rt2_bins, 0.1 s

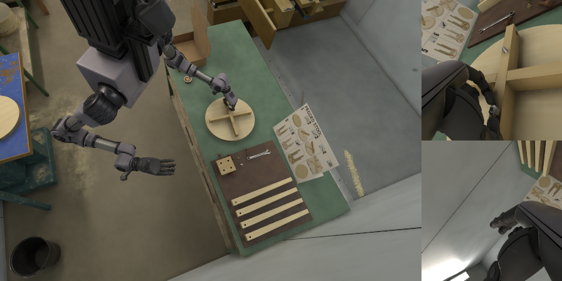R 310 -284 1374, 53 17 83, 81 18 -56, 96, tips 15 -12 123, 26 105 124, 5 106 125, -16 106 122, -40 102 103. L 398 394 927, -1 0 -100, -96 28 1, 8, tips 15 -31 108, 22 -63 110, 5 -44 71, -12 -41 62, -27 -39 57. Base. Camera 591 -510 2409, -12 38 -92, 91 42 5

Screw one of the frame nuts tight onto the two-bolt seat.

0 128 128 128 128 128 128 0 128 128 128 128 128 128 128 128 128 128 128 128 128 128 128 128 128 128 128 128 164 234 128 128 128 128 128 128 128 128 129 128 128 128 128 129 129 128 128 128
